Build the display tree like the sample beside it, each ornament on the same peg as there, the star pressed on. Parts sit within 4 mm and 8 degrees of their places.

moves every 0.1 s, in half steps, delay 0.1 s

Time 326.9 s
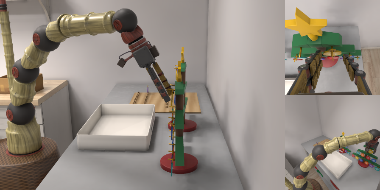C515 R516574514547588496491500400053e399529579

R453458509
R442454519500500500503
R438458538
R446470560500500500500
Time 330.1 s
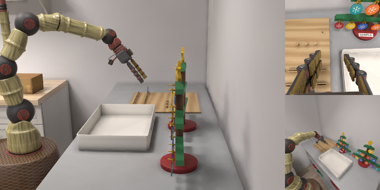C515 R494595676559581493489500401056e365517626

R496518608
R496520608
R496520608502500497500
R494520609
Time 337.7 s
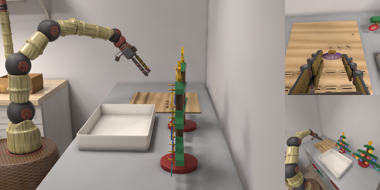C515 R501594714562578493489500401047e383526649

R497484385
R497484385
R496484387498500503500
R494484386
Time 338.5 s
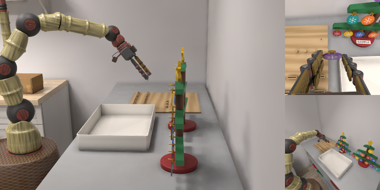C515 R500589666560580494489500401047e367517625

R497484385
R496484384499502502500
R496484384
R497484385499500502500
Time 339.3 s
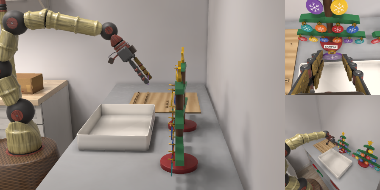C515 R500584618559581494489501401047e356515617

R497484385499502502500
R497484385499502502500
R497486385
R496486384498502503500
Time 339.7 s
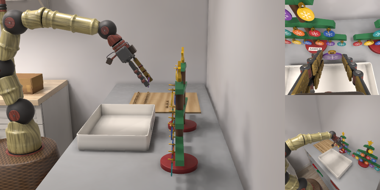C515 R500581594558581494489501401047e357514615

R496484387
R496484387
R496486387
R496486387499500502500
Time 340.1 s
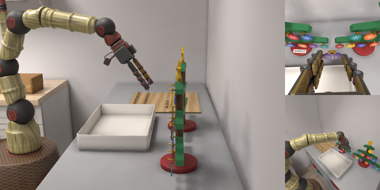C515 R500578570557582494488500401047e362514612

R502484389
R510486391
R519490402
R527492417
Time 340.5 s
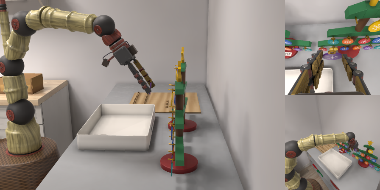C515 R501576547556583494489501401047e371515604

R528494437
R526496455
R517494471498502499500
R508494484
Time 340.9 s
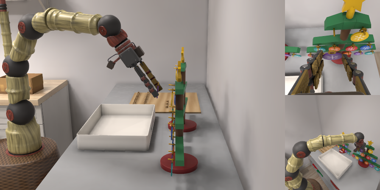C515 R508576533556583494489500401047e380518596

R503496495
hold
hold
R496496502
hold
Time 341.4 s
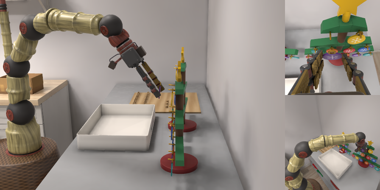C515 R509576532556583493488500401047e382519594

hold
R498496503
R496496507
hold
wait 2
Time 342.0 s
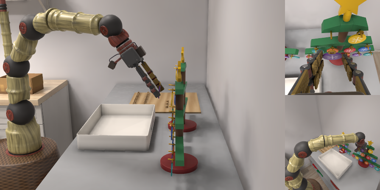C515 R508576533556583493488500401047e382519595

R499498502
R506498502
R514496500
R523496498499498502500
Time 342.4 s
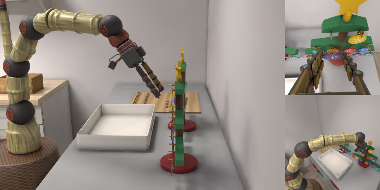C515 R509576533556583493488500401047e382519594

R528498497
R528498497
R523498498
R517496499
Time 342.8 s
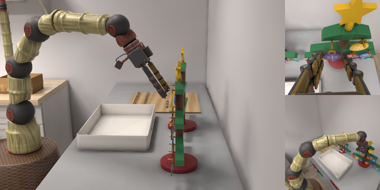C515 R515576532555584494489500401047e388521592

R517498499
R514498500
R509502501
hold
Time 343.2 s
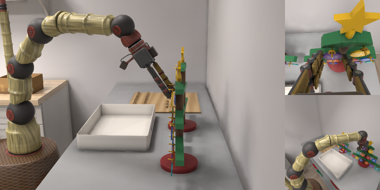C515 R519577531555583494489500401047e391523590

hold
hold
hold
R499496502500500500510
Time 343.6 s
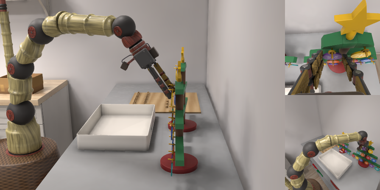C515 R520577531555583493489500401047e391523590

R499496502500500500506
hold
hold
hold
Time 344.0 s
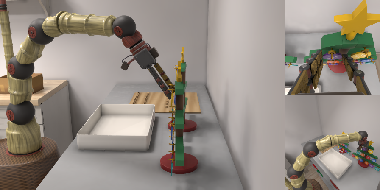C515 R520577531555583494489500401053e392523590

hold
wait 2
R492488502
R486480503
R475468505
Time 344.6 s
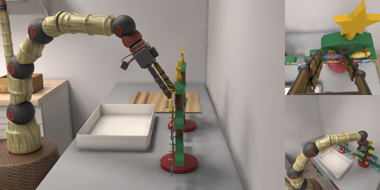C515 R519576531555583493489500401053e391523590

R465462506
R450454507
R437452508
R428454510
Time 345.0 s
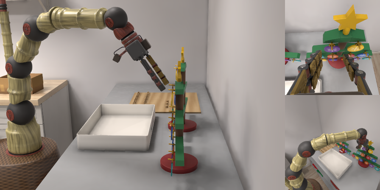C515 R511568532555583493489499401053e386520593

R428462510
R437472508
R448480506
R465486506
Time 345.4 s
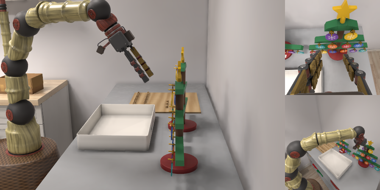C515 R497561534555583493489500401053e375515598

R478490504
R489494502
hold
hold
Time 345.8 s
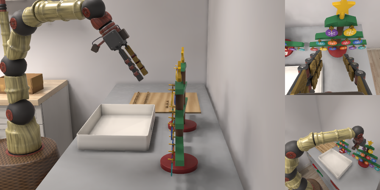C515 R494560534555583494489500401053e371514600

hold
hold
hold
hold
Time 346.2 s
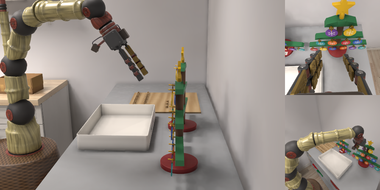C515 R494560534555583494489500401053e371514600

hold
hold
hold
hold
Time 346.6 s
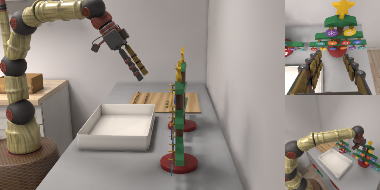C515 R494560534555583494489500401053e371514600

done
